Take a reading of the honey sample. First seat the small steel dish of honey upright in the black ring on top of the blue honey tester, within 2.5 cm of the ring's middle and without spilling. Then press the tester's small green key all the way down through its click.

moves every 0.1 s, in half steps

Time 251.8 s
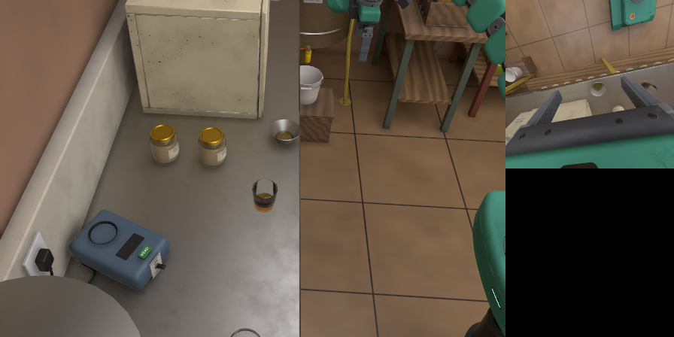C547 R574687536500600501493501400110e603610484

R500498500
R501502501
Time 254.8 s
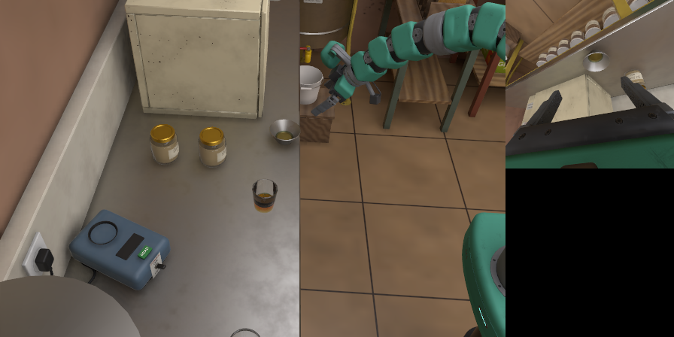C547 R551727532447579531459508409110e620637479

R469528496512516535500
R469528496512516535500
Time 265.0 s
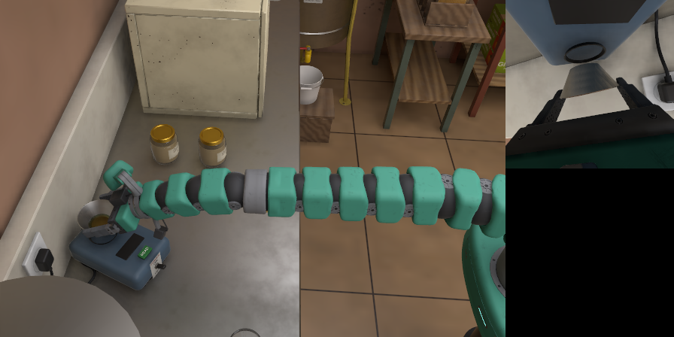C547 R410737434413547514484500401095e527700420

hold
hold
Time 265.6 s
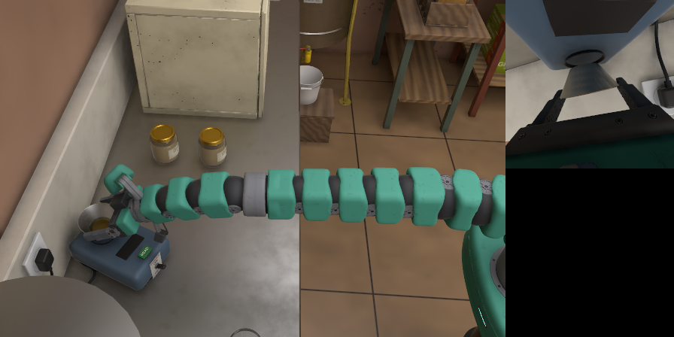C547 R410741434413547514484500401095e527701420

R503518494
R501512496
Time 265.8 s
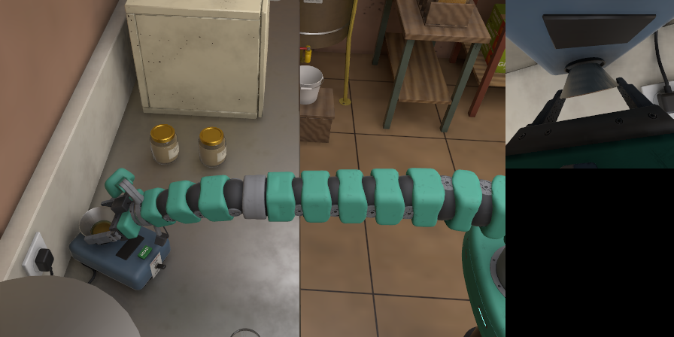C547 R410743433413547514484500401095e527702419

R501508499
hold
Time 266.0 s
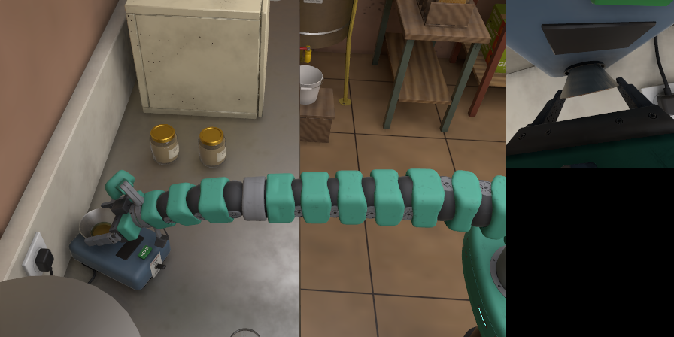C547 R410743433413547514484500401095e527702419

R501500501
hold
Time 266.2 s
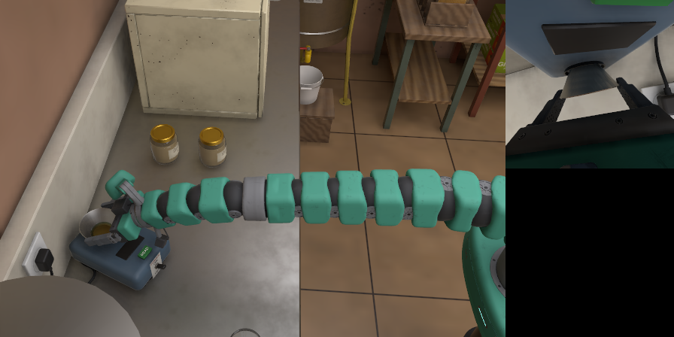C547 R410743433413547514484500401095e527702419

hold
R501500501500500500515
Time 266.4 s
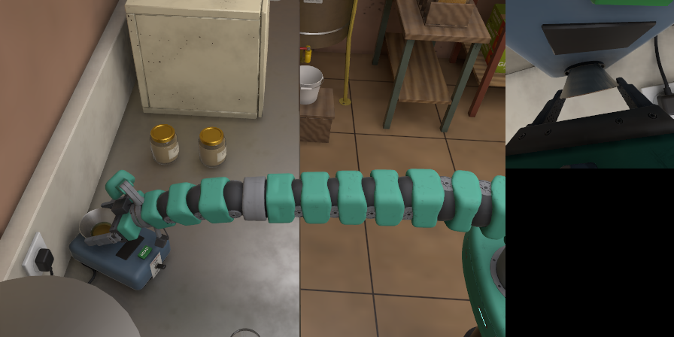C547 R410743433413547514484500401095e527703419

hold
hold
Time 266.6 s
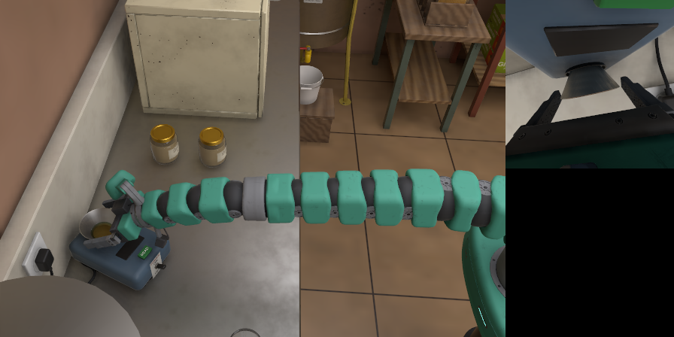C547 R410744433413547514484499401110e527703419

hold
R510490498
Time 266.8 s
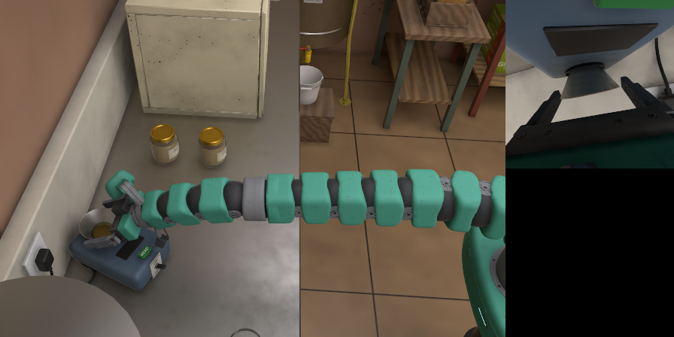C547 R410744433413547514484500401110e527703419

R522480496500500497500e513452504
R539466492499500489500e519430506
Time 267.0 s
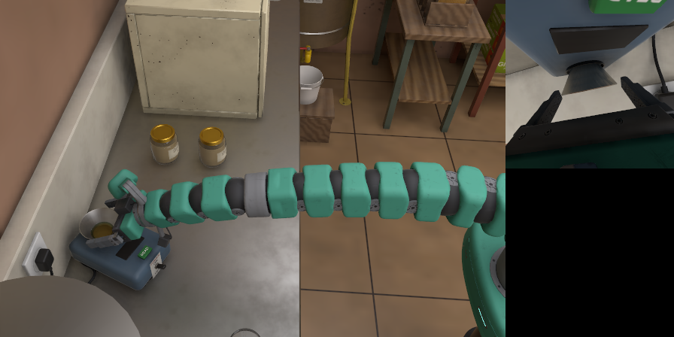C547 R413742433414548514484500401110e528698419

R552466490497498476500
R557468484495496466500
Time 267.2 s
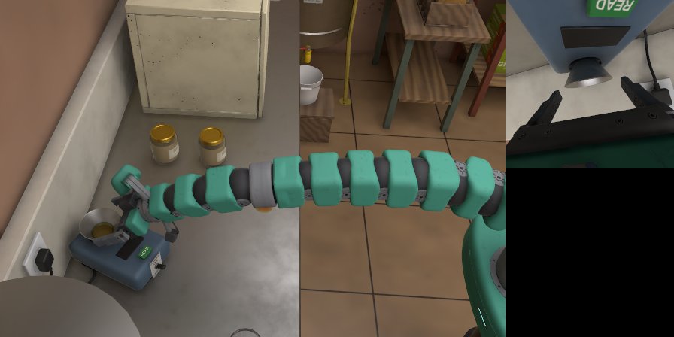C547 R419739431418556513484500401110e531689420

R556480483494496462500
R551488473494496462500
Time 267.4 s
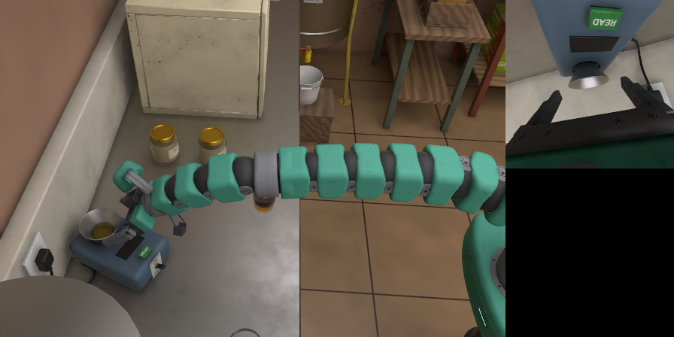C547 R424738429426566511486500401110e532684420

R548492468494496462500
R548492465494496462500
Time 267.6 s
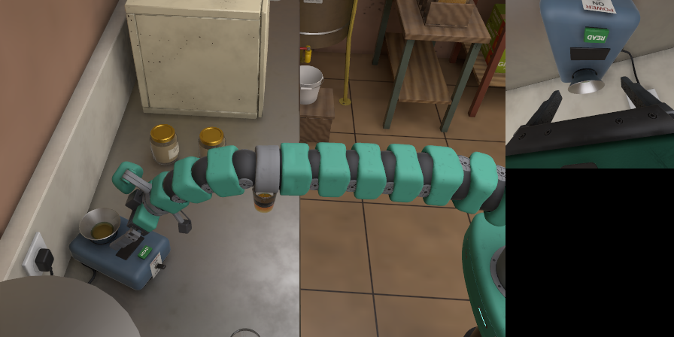C547 R429737426435576509487500401110e532682420

R550498462495498461500
R549498463497498468500
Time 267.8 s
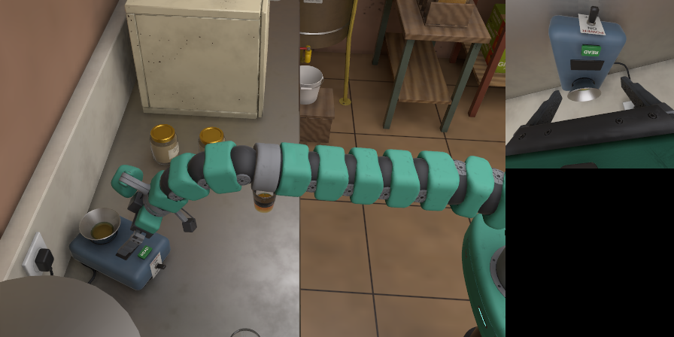C547 R433737423443582507488500401110e531682418

R539496468496498478500
R527496481496498486500
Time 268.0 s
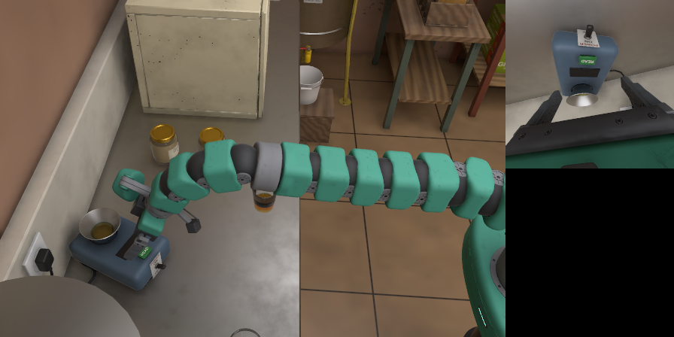C547 R437737419450587506488500401110e531680416

R513500488
hold
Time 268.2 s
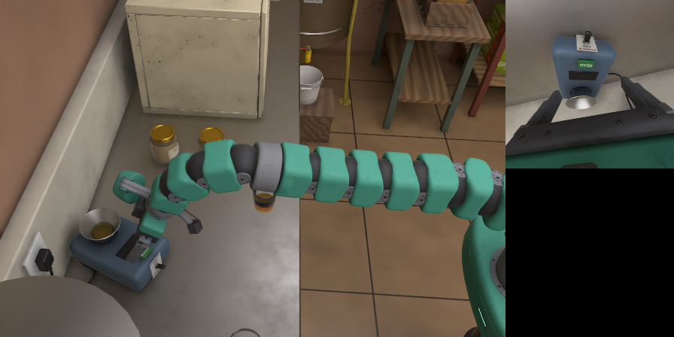C547 R438737418452587505489500401110e531680416

R503496500501500499500
hold
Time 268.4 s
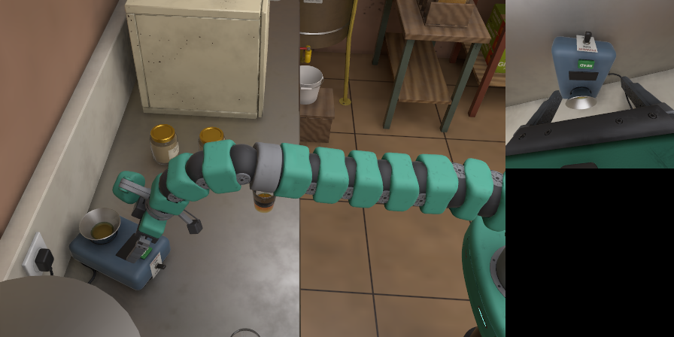C547 R438737418452588505489500401110e530680416

hold
R503504500500500500460
